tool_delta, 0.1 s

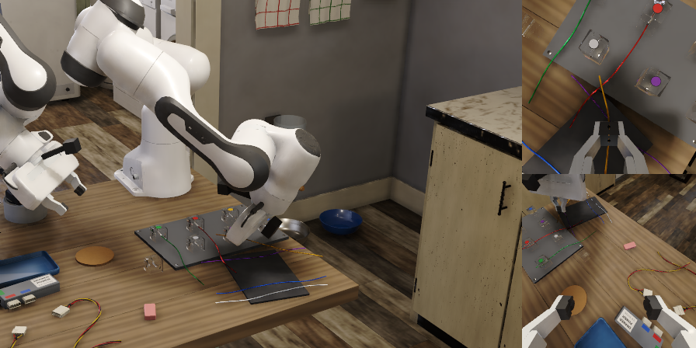R -352 751 1579, 75 64 -15, -19 -1 -98, 80. L -3 880 1696, -45 87 20, 42 1 91, 1. Camera 1823, 2 40 92, 100 -4 0

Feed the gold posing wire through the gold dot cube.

L505523504491499515502
